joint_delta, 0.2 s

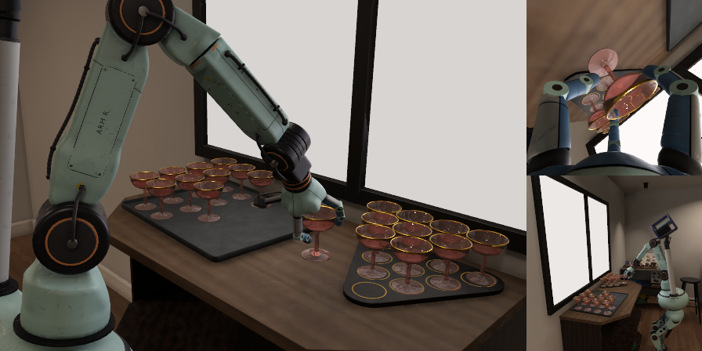R joints 25 6 124 65 28 -95, 462 -114 151, 55 16 -82, 79 22 58, 79, tips 0 -32 147, 47 27 148, -48 27 148. Torso joints 254. Base. Camera -383 -818 581, 67 69 -28, 72 -70 2

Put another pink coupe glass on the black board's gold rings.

R558536471509517472485t500500500i493499500m507499500 B500500500
